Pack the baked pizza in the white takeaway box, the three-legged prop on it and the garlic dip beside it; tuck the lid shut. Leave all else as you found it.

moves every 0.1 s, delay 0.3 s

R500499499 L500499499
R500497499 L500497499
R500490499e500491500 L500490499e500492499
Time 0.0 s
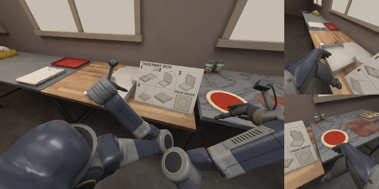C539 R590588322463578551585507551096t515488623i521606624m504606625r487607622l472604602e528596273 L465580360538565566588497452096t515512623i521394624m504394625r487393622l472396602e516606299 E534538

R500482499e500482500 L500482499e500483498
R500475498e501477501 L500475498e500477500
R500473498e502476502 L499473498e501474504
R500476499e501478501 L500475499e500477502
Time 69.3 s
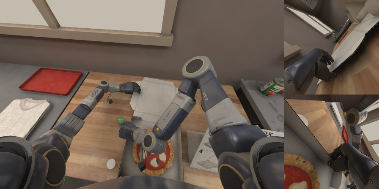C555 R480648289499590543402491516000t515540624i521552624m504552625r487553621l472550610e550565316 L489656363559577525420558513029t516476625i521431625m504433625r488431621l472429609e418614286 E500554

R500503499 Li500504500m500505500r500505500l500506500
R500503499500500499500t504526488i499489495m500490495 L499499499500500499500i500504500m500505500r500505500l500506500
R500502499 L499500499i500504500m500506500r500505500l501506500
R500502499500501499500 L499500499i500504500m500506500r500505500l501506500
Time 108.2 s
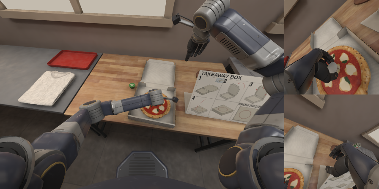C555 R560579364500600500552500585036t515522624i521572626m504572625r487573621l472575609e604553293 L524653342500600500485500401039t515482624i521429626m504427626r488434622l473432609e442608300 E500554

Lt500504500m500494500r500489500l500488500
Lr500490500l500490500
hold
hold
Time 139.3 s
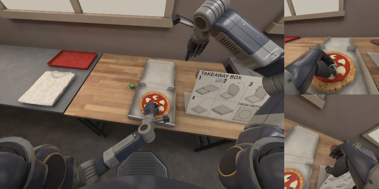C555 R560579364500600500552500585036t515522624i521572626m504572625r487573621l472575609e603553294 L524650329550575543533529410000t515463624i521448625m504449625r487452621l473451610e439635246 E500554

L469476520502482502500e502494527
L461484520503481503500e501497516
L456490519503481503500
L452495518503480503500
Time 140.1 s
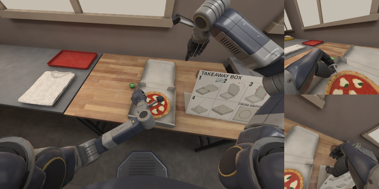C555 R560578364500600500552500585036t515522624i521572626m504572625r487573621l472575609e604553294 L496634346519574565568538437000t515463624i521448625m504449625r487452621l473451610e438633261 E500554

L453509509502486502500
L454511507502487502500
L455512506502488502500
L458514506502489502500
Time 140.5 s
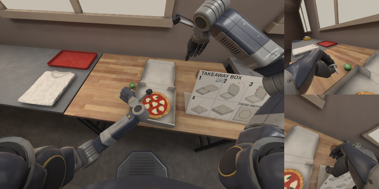C555 R560579364500600500552500585036t515522624i521572626m504572625r487573621l472575609e603553294 L474636352499572569580542457000t515463624i521448625m504449625r487452621l473451610e436633258 E500554

L464516505501490501500
L476520503501493501500
L486524501501496501500
L494524500
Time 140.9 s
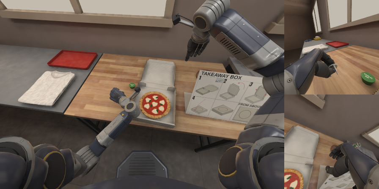C555 R560579364500600500552500585036t515522624i521572626m504572625r487573621l472575609e604553294 L455642356485570570585545472000t515463624i521448625m504449625r487452621l473451610e436634253 E500554

L498522499
L499517498
L500512498
L500507499
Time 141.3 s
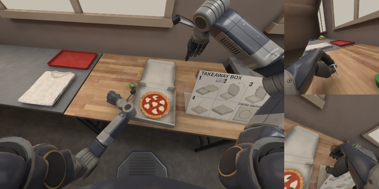C555 R560579364500600500552500585036t515522624i521572626m504572625r487573621l472575609e604553294 L449652357481569569586546477000t515463624i521448625m504449625r487452621l473451610e437635251 E500554

L500504500
hold
hold
hold
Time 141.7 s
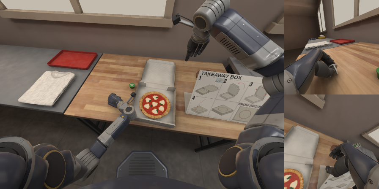C555 R560579364500600500552500585036t515522624i521572626m504572625r487573621l472575609e604553294 L449657357481569569586546477000t515463624i521448625m504449625r487452621l473451610e437635251 E500554

Lt500496499i500503499m500501500
Lt500499500i500501500m500501500r500501500
Lt500501500i500498500m500498500r500498500l500498500
Lt500503500i500497500m500497500r500496500l500497500
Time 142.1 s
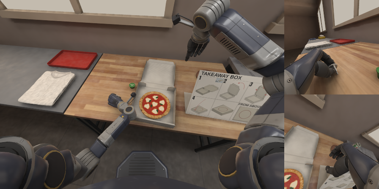C555 R560579364500600500552500585036t515522624i521572626m504572625r487573621l472575609e604553294 L449657357481569569586546477000t516463624i522448625m504449625r487452621l473451610e437635251 E500554

Lt500504500i500495500m500495500r500495500l500496500
Lt500508500i500491500m500489500r500488500l500488500
Lt500514500i500484500m500482500r500479500l500477500
Lt500521500i500479500m500481500r500477500l499478501
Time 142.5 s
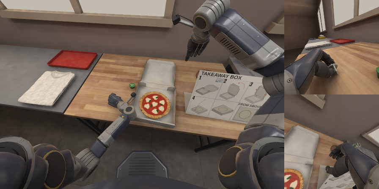C555 R560579364500600500552500585036t515522624i521572626m504572625r487573621l472575609e604553294 L449657357481570569586546477006t516466625i522444626m504446625r487449621l473449609e437635251 E500554

Lt500518500i499481500m500481500l500479500
Lt500510500r500488500l500487499
Lt499506500m500493500r500492500
Lt498506500
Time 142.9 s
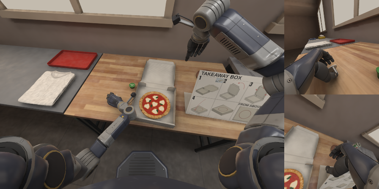C555 R560579364500600500552500585036t515522624i521572626m504572625r487573621l472575609e604553294 L449657357481569569586546477046t516484625i521422626m504424625r487424622l472422611e437635251 E500554

Lt498506499
hold
Lt497506500
L499501498t497506500
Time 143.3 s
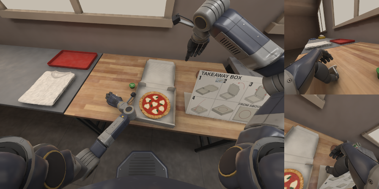C555 R560579364500600500552500585036t515522624i521572626m504572625r487573621l472575609e604553294 L449657357481569569586546477054t516487624i521417626m504417625r487417622l472415609e437635251 E500554

Lt497507500
hold
Lt496507500
hold
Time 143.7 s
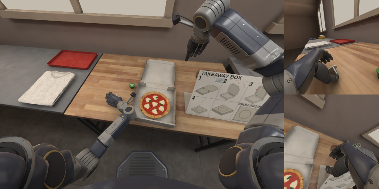C555 R560579364500600500552500585036t515522624i521572626m504572625r487573621l472575609e604553294 L449657357481569570586546478056t517488624i521417626m504417625r487416622l472415609e437635251 E500554

L500502498t495507500
hold
L500502498
Lt494508500
L500501497
L500501495
L500499494t494508499
L501497493
R499499499 L502493489
L503487484
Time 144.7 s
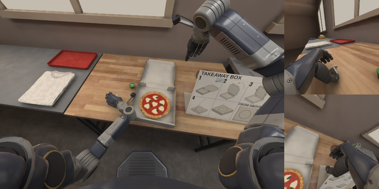C555 R560579364500600500552500585036t515522624i521572626m504572625r487573621l472575609e604553294 L449657356481569570586546478057t516490625i521417626m504417625r487416622l472415609e438635249 E500554

L502481487498503499500t501498500
L499477496494507498500t504494501
L495475508489511496500
L492475521485516495500t503496500e484498523
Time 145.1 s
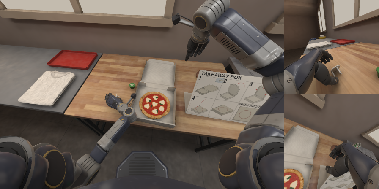C555 R560579364500600500552500585036t515522624i521572626m504572625r487573621l472575609e604553294 L451653351482570569586546476064t511496624i521417626m504417625r487416622l472415609e441636242 E500554

L490476528483520494500e474495535
L489478527484522494500e470491538
L492484519488524493500
L493494509494526492500
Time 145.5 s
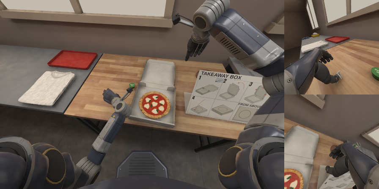C555 R560578364500600501552500585036t515522624i521572626m504572625r487573621l472575609e603553294 L449643356499582557581534453058t515490624i521417626m504417625r487416622l472415609e435635250 E500554

L493502501499527491500
L493507496503527490500
L493510495505526489500
L493510496505526488500
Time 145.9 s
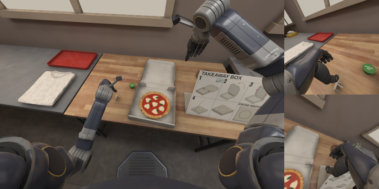C555 R560579364500600500552500585036t515522624i521572626m504572625r487573621l472575609e604553293 L447638363525589539560517422057t515489624i521417626m504417625r487416622l472415609e429633252 E500554

L493511496504527489500
L493511496504527489500
L494512496504527489500
L494512496504527489500
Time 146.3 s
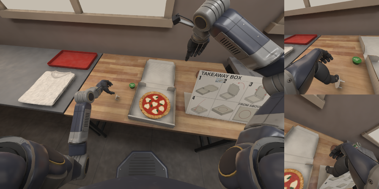C555 R560578364500600500552500585036t515522624i521572626m504572625r487573621l472575609e604553294 L445642361553580528527515405057t515489624i521417626m504417625r487416622l472415609e425632249 E500554

L495511496504526489500
L496509497504525489500
L497506498504521491500
L498503498503515494500e488485525
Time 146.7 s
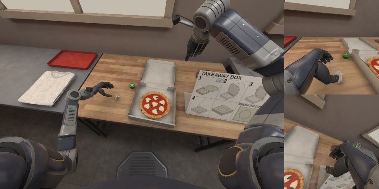C555 R560578364500600500552500585036t515522624i521572626m504572625r487573621l472575609e604553294 L443646359572569506489520403057t515489624i521417626m504417625r487416622l472415609e414627257 E500554

L499502498502508497500
hold
hold
hold
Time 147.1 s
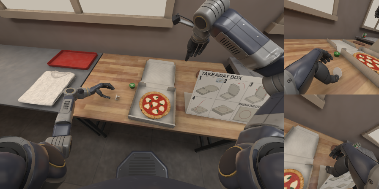C555 R560578364500600500552500585036t515522624i521572626m504572625r487573621l472575609e604553293 L442648358579561488466527410057t515489624i521417626m504417625r487416622l472415609e409621267 E500554

hold
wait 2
L501499499
hold
hold
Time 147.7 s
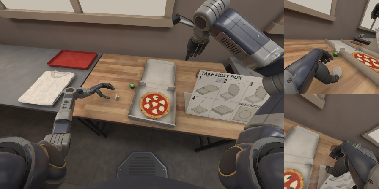C555 R560578364500600500552500585036t515522624i521572626m504572625r487573621l472575609e604553294 L443649358579561488465527410057t515489624i521417626m504417625r487416622l472415609e409621267 E500554

hold
L502503497501499499500t500497500i500501500m500501500r500502500l500501500
L504506495503496498500t500492500i500503500m500502500
L505510493505493497500t500498500i500501500m500501500
L507513491506492496500t500502500m500501500
L508513493505494497500
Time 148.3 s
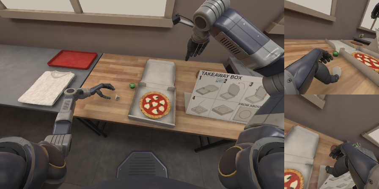C555 R560578364500600500552500585036t515522624i521572626m504572625r487573621l472575609e604553293 L443650357580560491468530410053t515486624i521418626m504418625r487418622l472416609e410623264 E500554

L509510496503496499500t500502500
L509508498
L508507499
L506504499
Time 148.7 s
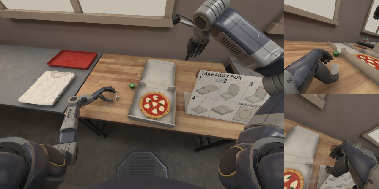C555 R560578364500600500552500585036t515522624i521572626m504572625r487573621l472575609e604553294 L447655355582557503478537410054t515488624i521419626m504419625r487418622l472416609e417628258 E500554

L504502499
hold
L501500499
hold
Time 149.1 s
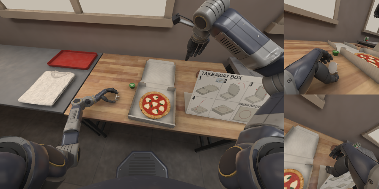C555 R560578364500600500552500585036t515522624i521572626m504572625r487573621l472575609e604553294 L449658355582557503478537410054t515488624i521419626m504419625r487418622l472416609e418629257 E500554

hold
Lt500491500i500508500m500509500r500508500l500508500
Lt500498500i500501500m500501500r500506500l500506500
Lt500495500i500502500m500501500r500506500l500505500
Lt500496500i500506500m500505500r500505500l500504500
Lt500496500i500506500m500505500l500505500
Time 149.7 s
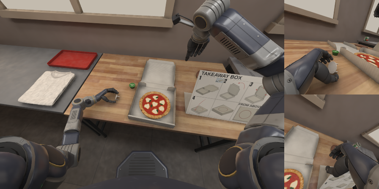C555 R560578364500600500552500585036t515522624i521572626m504572625r487573621l472575609e604553294 L450658355582557503478537410046t515484624i521423626m504423625r487423622l472421609e418629257 E500554

Lt500496500i500506500m500505500
Lt500498500i500502500m500501500r500504500l501504500
Lt500496499i500502499m500501499
Lt500494499i500503499m500503499r500503500l500503500
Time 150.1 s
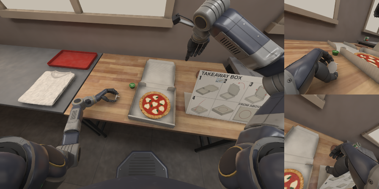C555 R560578364500600500552500585036t515522624i521572626m504572625r487573621l472575609e604553294 L450658355582557503478537410040t515481624i521427626m504426626r487428622l472426609e418629257 E500554

Lr500502500l500503500
Ll500502500
hold
hold
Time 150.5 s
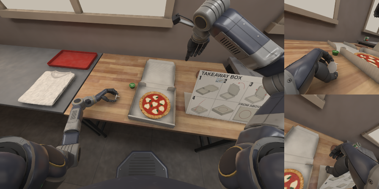C555 R560578364500600500552500585036t515522624i521572626m504572625r487573621l472575609e604553294 L450658355582557503478537410038t515480624i521428625m504426625r487432622l472430609e418629257 E500554

L500497499
L500493499
L501487499
L503482499500500501500
L508478498500500506500e497499494
